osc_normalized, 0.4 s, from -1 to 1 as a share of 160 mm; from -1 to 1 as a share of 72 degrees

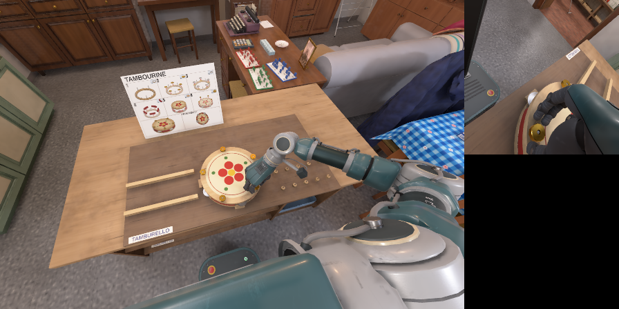R 345 -184 79, 0 0 -100, -29 96 0, 30, tips 15 24 124, 24 69 125, 7 69 126, -10 40 66, -21 39 60. Base. Camera 119 -24 722, 52 -14 -84, -27 -96 0

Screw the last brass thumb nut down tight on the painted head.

[-0.001, -0.003, -0.007, 0.006, 0.005, 0.618, 0.38, 0.000, 0.000, 0.000, 0.000, 0.000, 0.000, 0.000, 0.000, 0.000, 0.000, 0.000, 0.000, 0.000, 0.000, 0.000, 0.000, 0.000, 0.000]
